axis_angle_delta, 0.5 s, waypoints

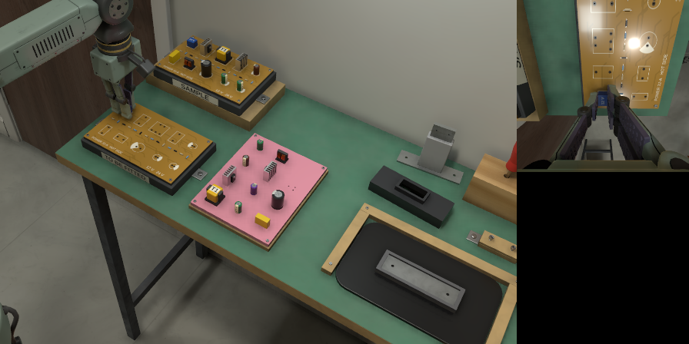R 714 370 913, 0 0 -100, -98 -22 0, 14. Camera 250 -435 1728, 49 45 -75, 71 -71 4

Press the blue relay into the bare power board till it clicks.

position: 0.0 0.0 0.2; rotation: -0.39 0.89 -0.24 0.3; gripper: 2.9
